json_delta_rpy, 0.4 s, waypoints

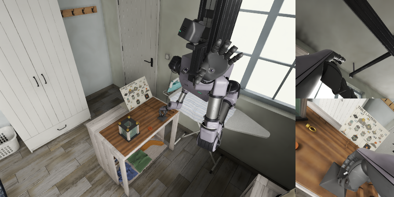R -26 -403 77, 0 0 -100, 18 -98 0, 26, tips 14 25 124, 22 66 125, 5 66 125, -11 40 61, -27 38 55. L 512 331 1127, 86 44 25, 36 -18 -91, 96, tips 15 12 123, 26 -105 124, 5 -106 125, -16 -106 122, -40 -102 103. Base. Camera 897 563 1322, -47 -64 -61, -80 60 0

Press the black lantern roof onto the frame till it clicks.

{"right": {"position": {"x": 14.7, "y": -2.4, "z": 89.8}, "rotation": {"roll": 0.1, "pitch": 0.1, "yaw": 3.3}, "grip": 0.12, "thumb": {"thumb_x": 3.3, "thumb_y": 27.7, "thumb_z": -9.5}, "index": {"index_x": -0.9, "index_y": -14.9, "index_z": -4.7}, "middle": {"middle_x": 0.0, "middle_y": -11.8, "middle_z": -5.0}, "ring": {"ring_x": 0.0, "ring_y": 0.5, "ring_z": -2.6}, "little": {"little_x": 0.0, "little_y": 1.0, "little_z": -2.3}}, "left": {"position": {"x": 0.0, "y": 0.0, "z": -0.1}}}
